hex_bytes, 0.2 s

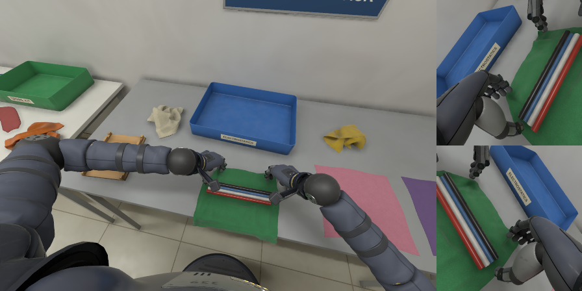R 194 578 265, 0 100 -1, -28 1 96, 60, tips 15 9 124, 21 84 126, 4 84 125, -13 84 122, -28 87 109. L -15 579 311, -1 100 -1, -68 -1 -74, 60, tips 15 -9 124, 21 -84 126, 4 -84 125, -13 -85 122, -28 -87 110. Base. Head 10 52. Camera 642, 0 79 61, 100 0 0

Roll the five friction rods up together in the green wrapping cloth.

7B485D7F37FF80563D6088008008008008008008008008008008008008008008007DC7947F38037FB9C5601800800800800800800800800800800800800800800800800800800800800
